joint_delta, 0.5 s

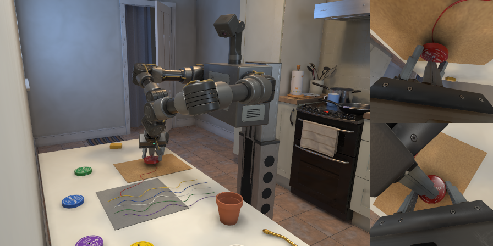R joints 96 5 -112 110 -48 -26 139, 484 56 32, 32 39 -87, 77 -64 0, 69. L joints 93 31 -109 106 -37 13 -112, 484 55 54, -11 -60 -79, 99 -17 0, 0. Torso joints 713. Base. Camera 768 1237 503, -34 -91 -25, -94 35 0

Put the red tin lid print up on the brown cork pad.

R499500500500500500499494 L522520498508494521500501 B500500500
